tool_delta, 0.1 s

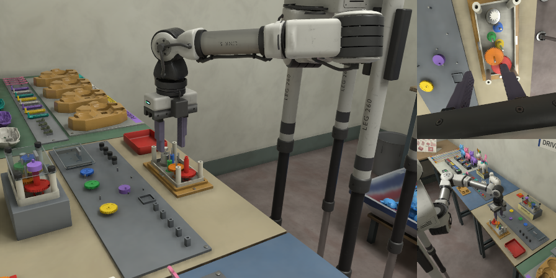R -76 360 852, -1 100 0, 81 0 59, 44. Base. Camera 457, 1 38 93, 100 -3 0

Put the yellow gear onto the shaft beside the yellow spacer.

R488446504500500500500
